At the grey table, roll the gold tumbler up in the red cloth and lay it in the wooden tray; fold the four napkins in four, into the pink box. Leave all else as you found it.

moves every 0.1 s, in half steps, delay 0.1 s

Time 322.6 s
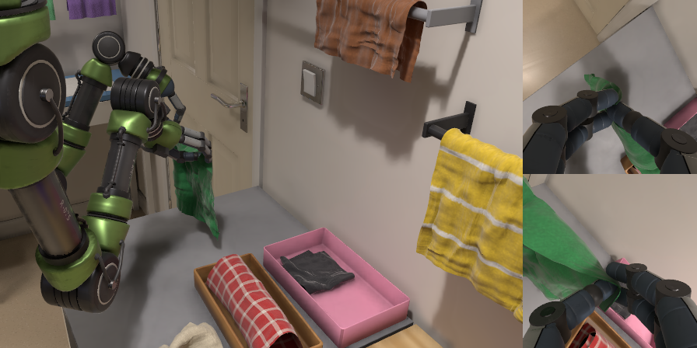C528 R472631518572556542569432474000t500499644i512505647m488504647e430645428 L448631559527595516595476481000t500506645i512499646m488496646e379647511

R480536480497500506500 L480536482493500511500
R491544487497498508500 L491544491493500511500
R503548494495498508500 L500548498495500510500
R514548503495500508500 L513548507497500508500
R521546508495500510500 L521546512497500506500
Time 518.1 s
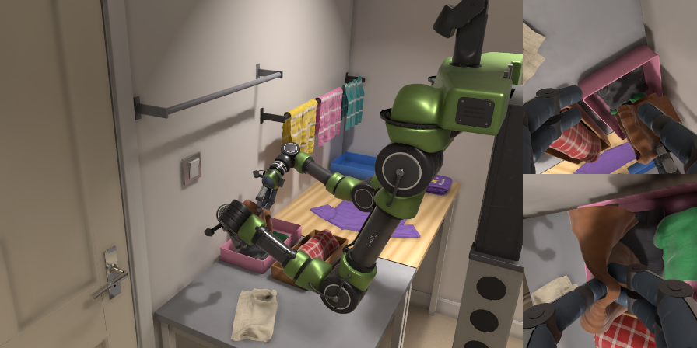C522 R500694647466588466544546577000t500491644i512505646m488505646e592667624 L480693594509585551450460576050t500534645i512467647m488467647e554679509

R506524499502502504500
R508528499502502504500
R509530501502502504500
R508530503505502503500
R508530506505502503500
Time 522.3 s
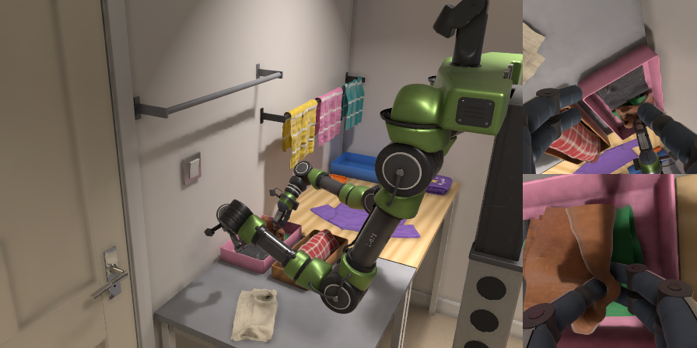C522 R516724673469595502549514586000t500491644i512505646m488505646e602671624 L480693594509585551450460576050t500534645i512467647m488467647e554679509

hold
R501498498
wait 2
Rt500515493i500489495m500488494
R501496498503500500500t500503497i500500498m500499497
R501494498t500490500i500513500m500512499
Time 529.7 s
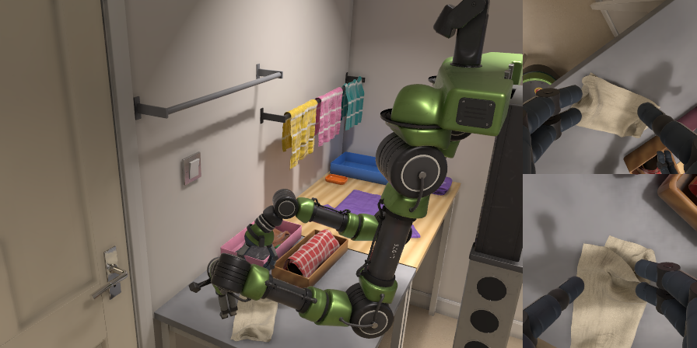C522 R498711582494600504598505518046t500468645i512531647m488531646e602678588 L476699521497593537462465586050t500534645i512467647m488467647e565683492

hold
hold
R505500503
hold
hold
R502498501
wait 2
R500504503498498499500
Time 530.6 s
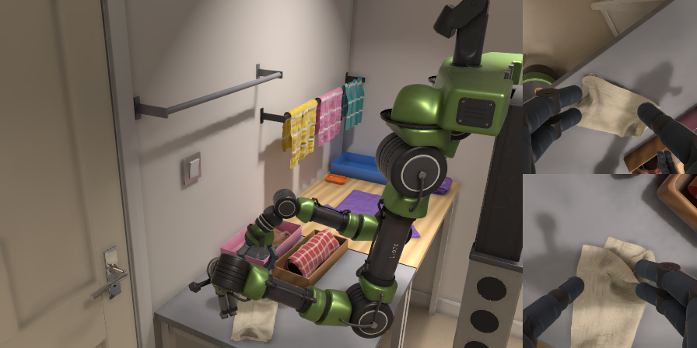C522 R498711582494600504598505518046t500468645i512531647m488531646e602678588 L476699521497593537462465586050t500534645i512467647m488467647e565683492

R497510505
R493518507497498498500
R491526506498496496500
R490536508496496495500
R490544508496496495500
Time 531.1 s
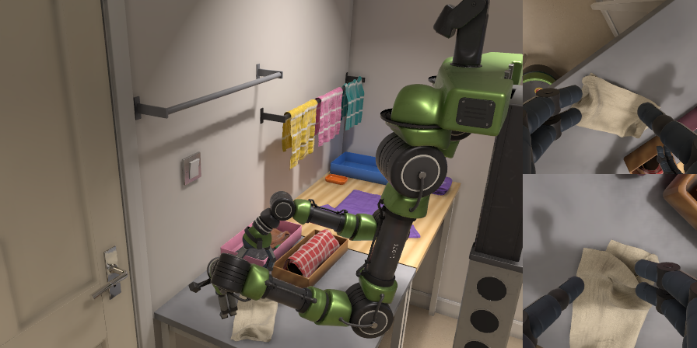C522 R496715583496600502598503520046t500468645i512531647m488531646e601678588 L476699521497593537462465586050t500534645i512467647m488467647e565683492

R493550507496496495500
R494550505
R498546503497498498500
R499538502
R502530501
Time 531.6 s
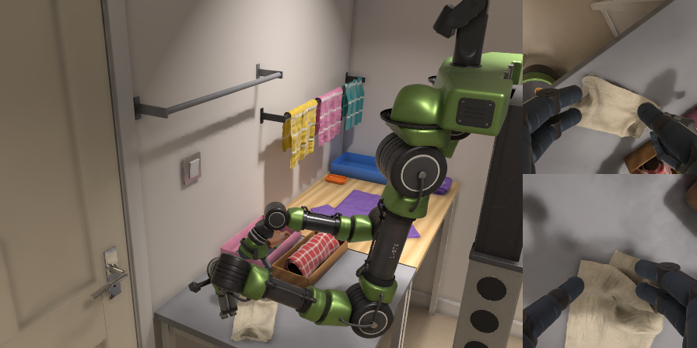C522 R494726584500600500598501522046t500468645i512531647m488531646e598677589 L476699521497593537462465586050t500534645i512467647m488467647e565683492

R502522501500500500500
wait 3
R503498500
hold
R503500500
R504506501
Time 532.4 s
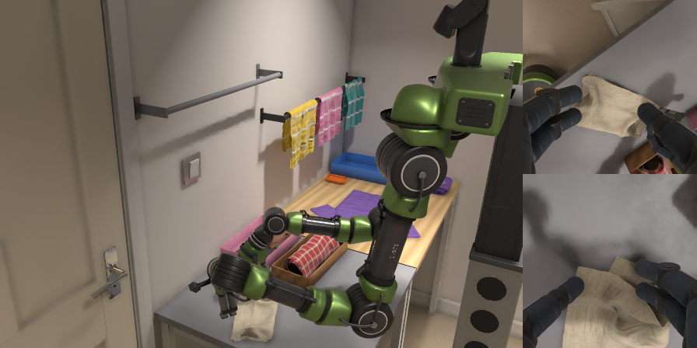C522 R494730584500600500598500522046t500468645i512531647m488531646e598677589 L476699521497593537462465586050t500534645i512467647m488467647e565683492

R507514500
R510518500
R509516501
R507512500
R504508501
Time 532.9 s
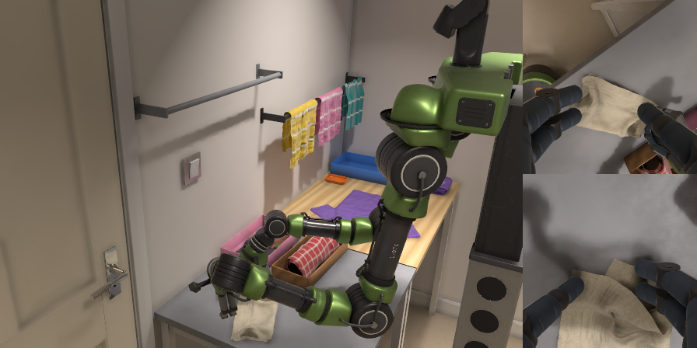C522 R495733584500600500598500522046t500468645i512531647m488531646e599677589 L476699521497593537462465586050t500534645i512467647m488467647e565683492

R504508501
hold
R503506500m500501501
Ri500501500
hold
R504506501t500500501
hold
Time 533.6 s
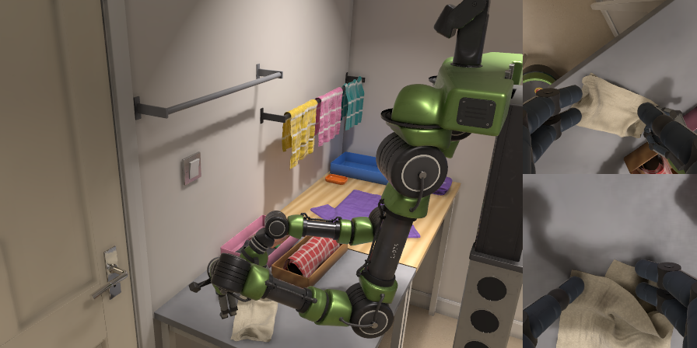C522 R495733584500600500597500522046t500468645i512531646m488531646e599677589 L476699521497593537462465586050t500534645i512467647m488467647e565683492

hold
R506506502t500508500i500492500m500492500
R509504501t500512500i500489500m500489500
R510504502t500513500i500488500m500488500
R512506504t500512500i500488500m500489500
R512506504t500505498i500496499m500497499
R513504502t500515494i500489496m500489496
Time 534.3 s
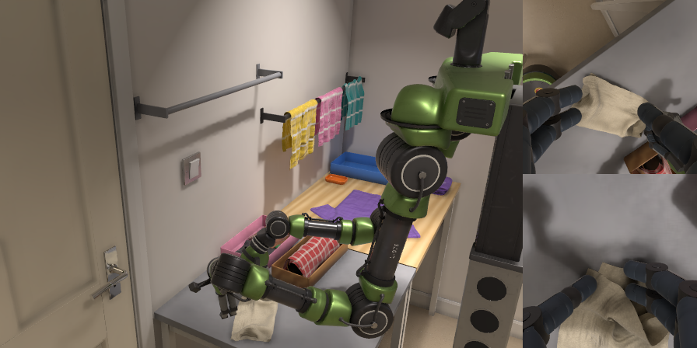C522 R496733584499600499597501522021t500481646i512519646m488520646e600677589 L476699521497593537462465586050t500534645i512467647m488467647e565683492

R513504502t500523489i500482493m500482493
R510502502t500523489i500482493m500482494
R510500502
R510502502t500509497i500493498m500489497
R510504502t500504499i500497500m500492498
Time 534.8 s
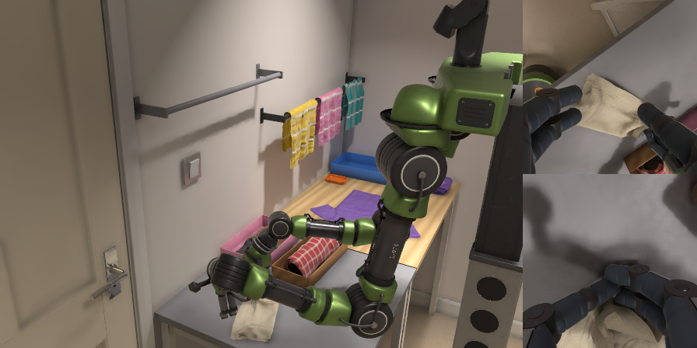C522 R498734585500600500598500522000t500498639i512504641m488509643e602678589 L476699521497593537462465586050t500534645i512467647m488467647e565683492

R510504502t500501501i500500501m500495499
R509506501t500499502i500501502m500497500
Rt500497503i500503502m500499501
Rt500496503i500503502m500501501
Ri500503501
R504506501t500496502m500502501
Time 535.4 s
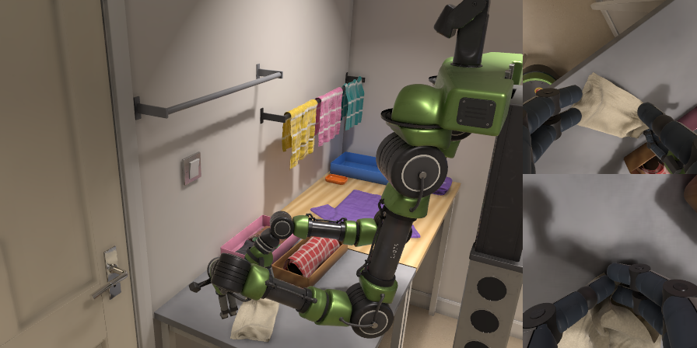C522 R499733585499600499598501522000t500494643i512506644m488508644e603678590 L476699521497593537462465586050t500534645i512467647m488467647e565683492

Ri500504502m500503502
Rt500496502
Ri500504502
Rm500504502
hold
R504504501
R503502502t500496502
R503496502
R503490502
R502486501t500498501
R503482500
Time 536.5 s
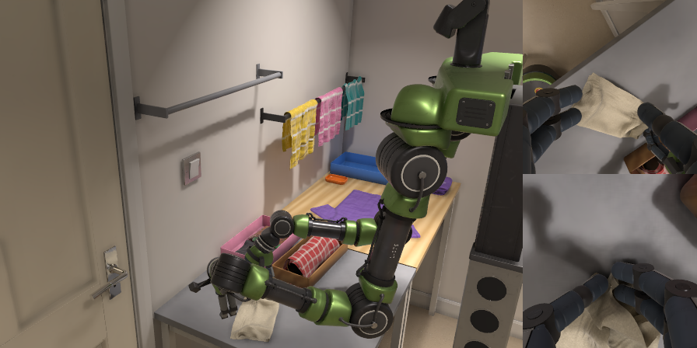C522 R499733585500600500598500522004t500489645i512510646m488511646e603679590 L476699521497593537462465586050t500534645i512467647m488467647e565683492

R503482500t500496500i500504500m500503500
hold
hold
hold
hold
R502488501t500493500i500506500m500506500
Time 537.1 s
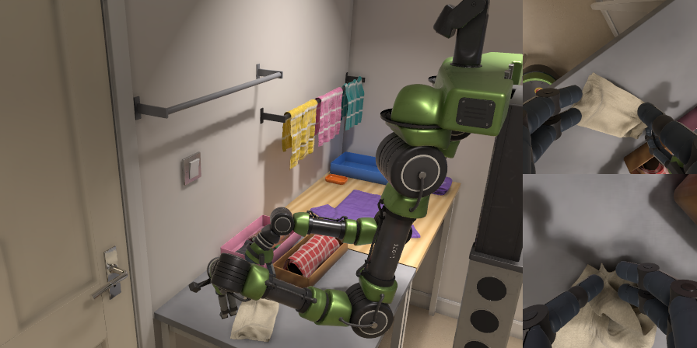C522 R499730585500600500598500522011t500485645i512514646m488514646e603679590 L476699521497593537462465586050t500534645i512467647m488467647e565683492

R503476500t500485500i500515500m500515500
R503460500t500482500i500518500m500518500
R503448500t500486500
R502442497500496500500i500508500m500508500
R500442493500490500500
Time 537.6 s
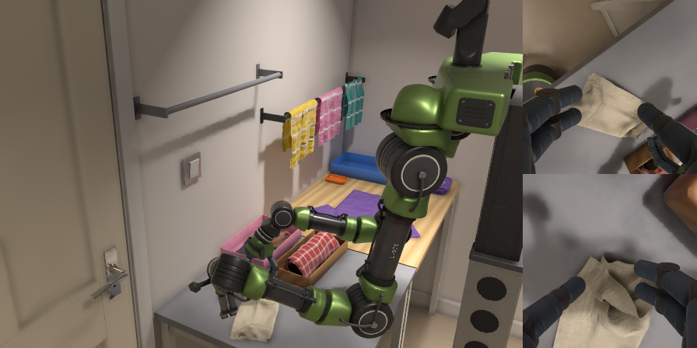C522 R499723585499600500597501522046t500468645i512531646m488531646e603678589 L476699521497593537462465586050t500534645i512467647m488467647e565683492

R500450483500480500500
R501460474502470501500
R501470467502464501500
R500476466502462501500
R500482466500460500500
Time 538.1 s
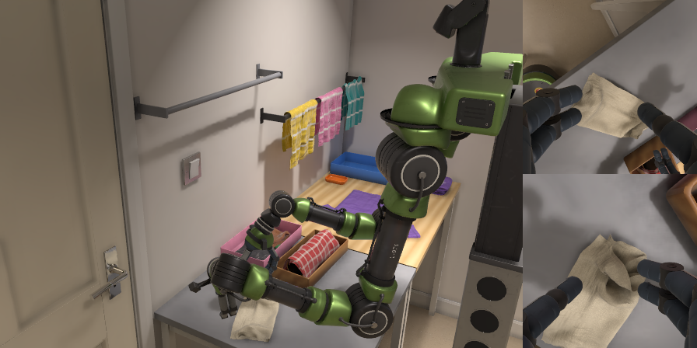C522 R499714580499600501591501540050t500466645i512533646m488533646e600678589 L476699521497593537462465586050t500534645i512467647m488467647e565683492

R500486466500460500500
R500490466500460500500
R499490467502462501500
R499492467502462501500
R501492467502462501500
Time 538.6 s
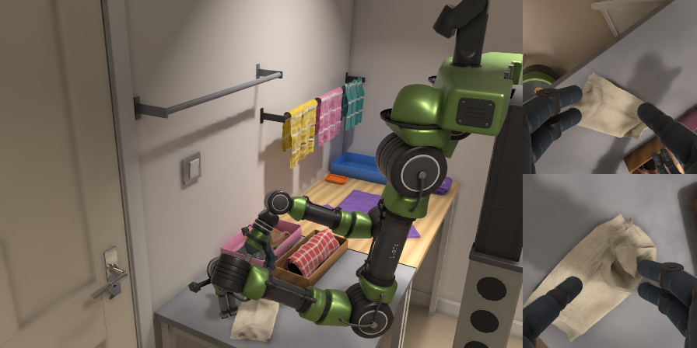C522 R498711572498600501575500566050t500466645i512533646m488533646e597676588 L476699521497593537462465586050t500534645i512467647m488467647e565683492

R501494467500460500500
R500494466500460500500
R500496466500460500500
R500496466502462501500
R501498471502466501500
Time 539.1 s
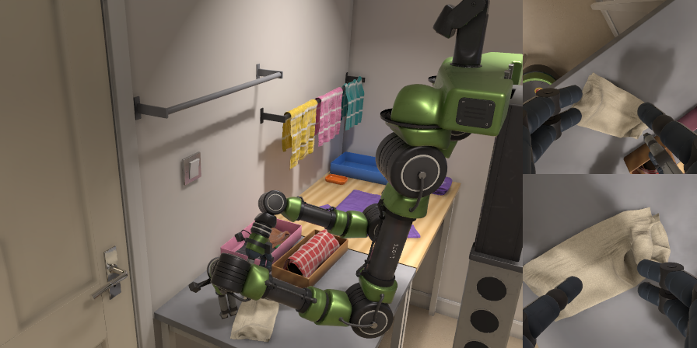C522 R498710564498600502552500585050t500466645i512533646m488533646e593674586 L476699521497593537462465586050t500534645i512467647m488467647e565683492

R498496474502472501500
R501498481500478500500
R502498484500484500500
R501498491499490502500
hold
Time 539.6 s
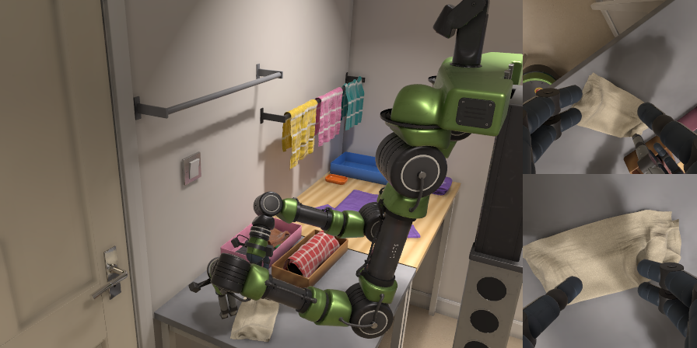C522 R497710559497600502535499594050t500466645i512533646m488533646e589672585 L476699521497593537462465586050t500534645i512467647m488467647e565683492

hold
hold
R504504501498498499500
R506510499500496497500
R507518497500494497500
R506522495500492497500
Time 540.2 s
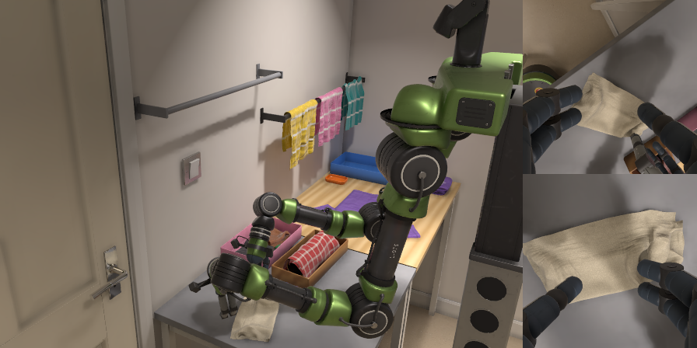C522 R497711559497600501533500594050t500466645i512533646m488533646e589672585 L476699521497593537462465586050t500534645i512467647m488467647e565683492

R507530493498490496500
R509538491498490496500
R507542493
R509544494498494499500
R508544496
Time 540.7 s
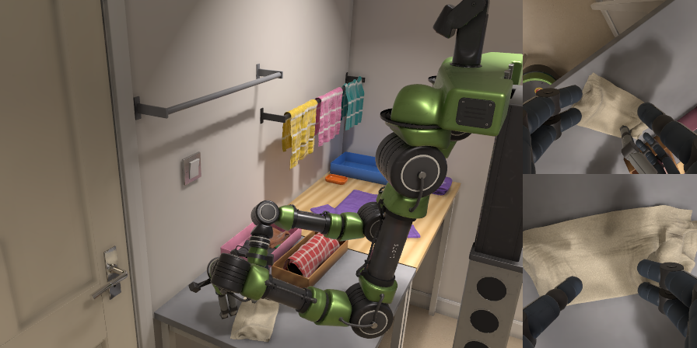C522 R499718557500600500527500596050t500466645i512533646m488533646e589672584 L476699521497593537462465586050t500534645i512467647m488467647e565683492

R507542497500498500500
R504538498
R504532501
R503524500
R503518502
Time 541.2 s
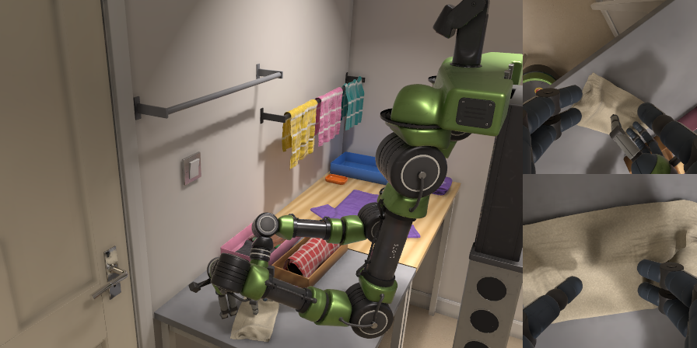C522 R499727557500600500525500597050t500466645i512533646m488533646e590672584 L476699521497593537462465586050t500534645i512467647m488467647e565683492

R502510501
hold
hold
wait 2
R503504500
R503510500
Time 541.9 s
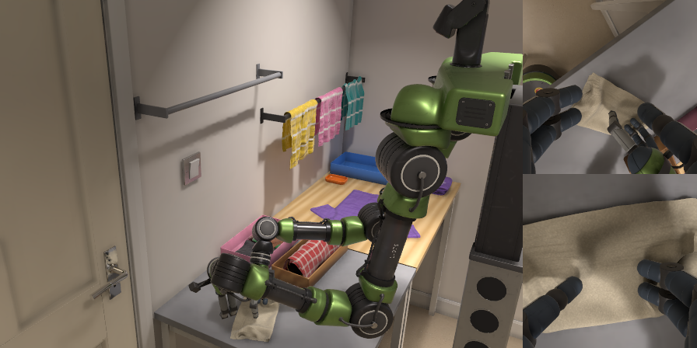C522 R499730557500600500525500597050t500466645i512533646m488533646e590673584 L476699521497593537462465586050t500534645i512467647m488467647e565683492

R503516500
R502514501
R502512501
R502508501
R504508501
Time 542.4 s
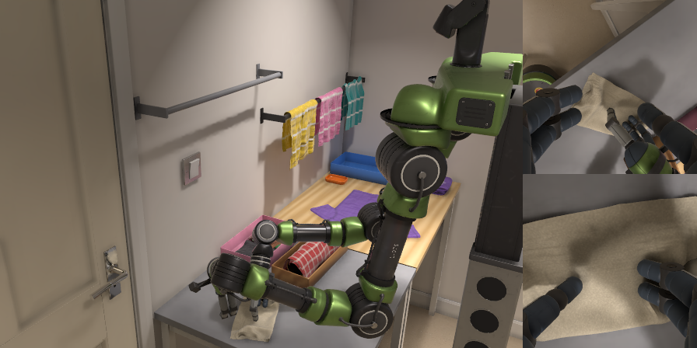C522 R499733557500600500525500597050t500466645i512533646m488533646e589672584 L476699521497593537462465586050t500534645i512467647m488467647e565683492

hold
R503506502i500500501m500500501
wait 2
Rt500504500i500495500m500495500
R504504501
Rt500504500i500495500
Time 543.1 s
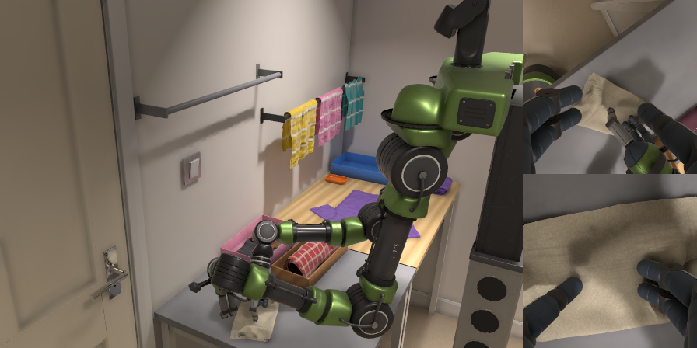C522 R499733557500600500525500597049t500466645i512532646m488532646e589672584 L476699521497593537462465586050t500534645i512467647m488467647e565683492

R504504501t500504500i500495500m500495500
Rt500504500i500495500
Rt500504500m500496500
Rt500504500i500496500m500496500
Rt500504500i500496500m500496500
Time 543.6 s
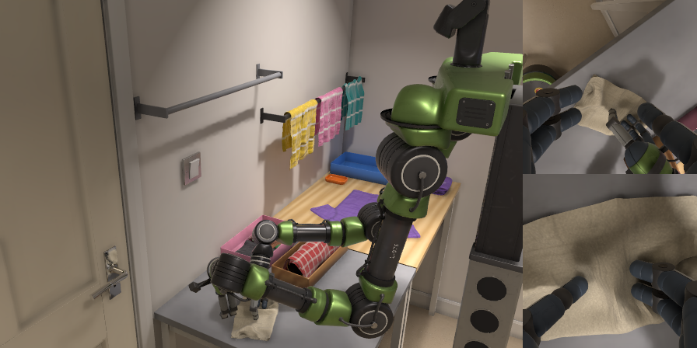C522 R499733557500600500525500597037t500472645i512526646m488526646e589672584 L476699521497593537462465586050t500534645i512467647m488467647e565683492

Rt500504500i500496500m500496500
R504506501t500504500i500496500m500496500
Rt500504500i500496500m500496500
Rt500504501i500496501m500496501
Ri500496501m500496501
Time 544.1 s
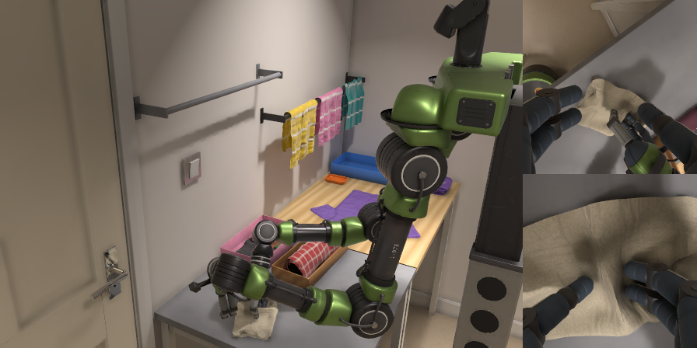C522 R499733557500600500525500597027t500477645i512521646m488521646e589672584 L476699521497593537462465586050t500534645i512467647m488467647e565683492

Rt500504500i500496500m500496500
R505504503t500505500i500495500m500495500
Rt500505500i500495500m500495500
Rt500505500i500495500m500495500
R504506501t500505500i500495500m500495500
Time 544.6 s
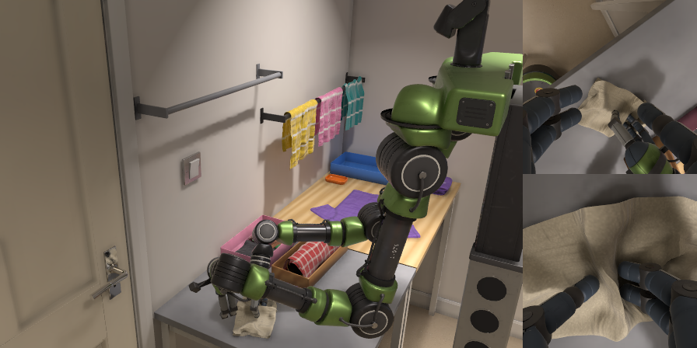C522 R499733557500600500525500597015t500483645i512515647m488515647e589672584 L476699521497593537462465586050t500534645i512467647m488467647e565683492

Rt500505500i500495500m500495500
Rt500504500i500495500m500495500
R504504501t500504500i500495500m500495500
Rt500504500i500495500m500495500
Rt500504500i500495500m500495500
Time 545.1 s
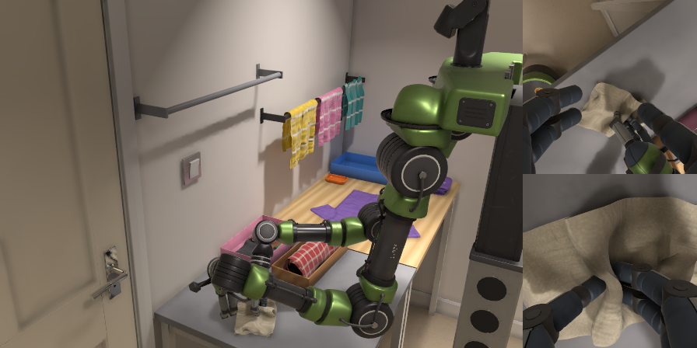C522 R499733557500600500525500597003t500489645i512509647m488508646e589672584 L476699521497593537462465586050t500534645i512467647m488467647e565683492

Rt500500501i500495500m500495500
Ri500494500m500494500
Rt500502499i500497499m500498499
Rt500511495i500492496m500493496
Rt500518491i500487493m500488493
Rt500522489i500484492m500484492
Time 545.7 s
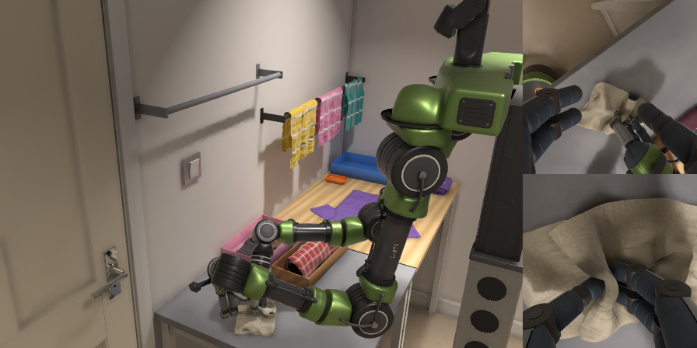C522 R499733557500600500525500597000t500489646i512505647m488505647e589672584 L476699521497593537462465586050t500534645i512467647m488467647e565683492

hold
hold
hold
hold
hold
hold
R506506502
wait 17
R504504501
hold
hold
R506498502 L500496500
R504492501 L497494500
R504482501 L494492501503500500500
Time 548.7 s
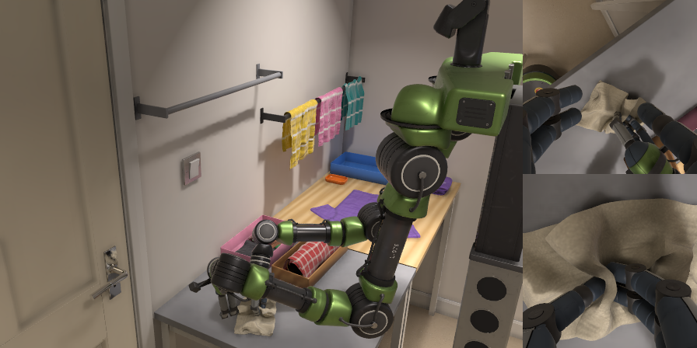C522 R499733557500600500525500597000t500490645i512504646m488505647e589672584 L476699521497593537462465586050t500534645i512467647m488467647e565683492

R502472501 L492492501504498498500
R502460501 L489490502504498498500
R502452501 L486488502504498498500
R502448501 L483486503504498498500
R503448500 L482486505505498496500
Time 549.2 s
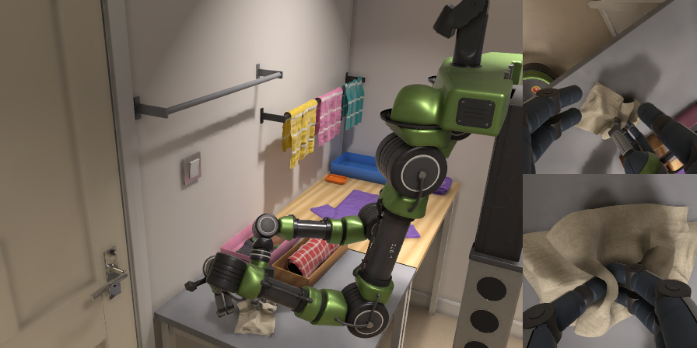C522 R499726557500600500525500597000t500491645i512504646m488505647e590673584 L473698521498592539461463584050t500534645i512467647m488467647e562682492

R502448501 L484488506
R502448501 L484488506505500496500
R502448501 L483488507505498496500
R502448501500502500500 L483488507505498496500
R500448503499502502500 L483490510504498498500
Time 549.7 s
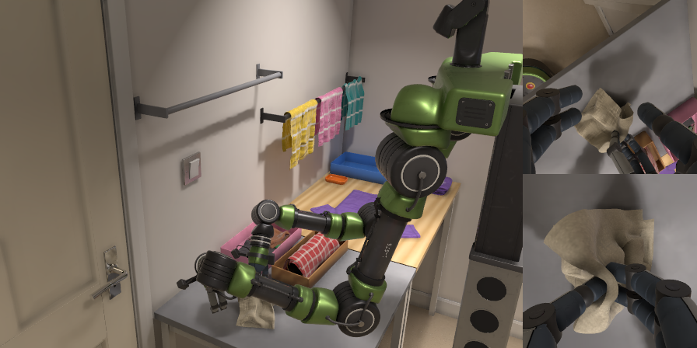C522 R499715557500600500525500597000t500491645i512504646m488505647e589672584 L469695522501591542459462583050t500534645i512467647m488467647e557681492

R500448507499502502500 L485494511504498498500
R499450509498502503500 L485496514505498496500
R499450512497504505500 L484496516505498496500
R497450515497504508500 L486498517505498496500
R496452519496506509500 L487500518
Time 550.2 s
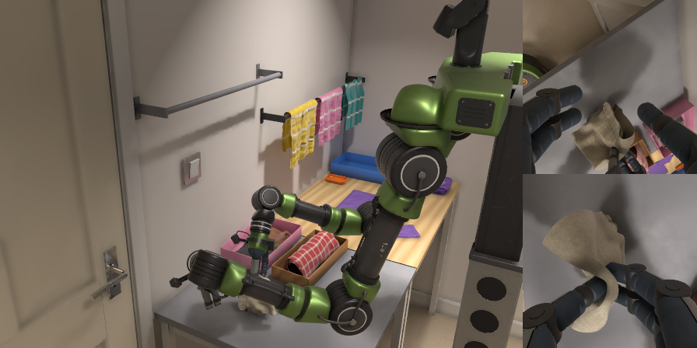C522 R498704558498600499527502596000t500491645i512504646m488505647e587671585 L464694525502589546457460581050t500534645i512467647m488467647e552680491

R493458527494506508500 L487498518504498498500
R490466535493508510500 L489498519504498498500
R487474540491508509500 L492498519505498496500
R484478543491508509500 L493500520
R486482544493508507500 L492500521502500497500
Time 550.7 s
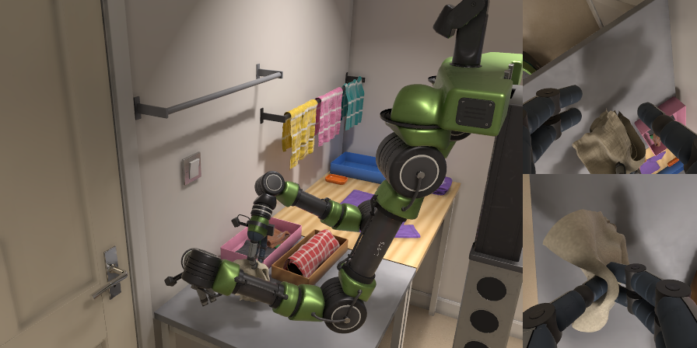C522 R496695564491599495532508595000t500491645i512504646m488505647e588672587 L461694529504587549455458579050t500534645i512467647m488467647e549679492

R487484547494508508500 L494498523502500497500
R487486547493510510500 L497500522502498497500
R485488548491510509500 L497498522502498497500
R485490548491508509500 L498500523502498497500
R485492548493506507500 L498500523
